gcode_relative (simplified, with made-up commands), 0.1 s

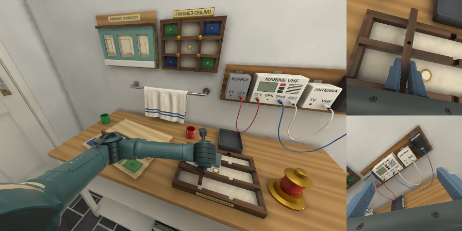R 345 -437 408, 100 4 -7, 1 -92 -40, 110. L 507 39 74, 63 1 -78, 2 -100 1, 13. Base. Head 21 30. Camera 114 32 500, 81 31 -50, 35 -94 0

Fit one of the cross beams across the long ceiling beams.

T2 G91 G1 X-0.5 Y-1.3 Z0.1 A0.0 B0.0 C0.0 S0.1
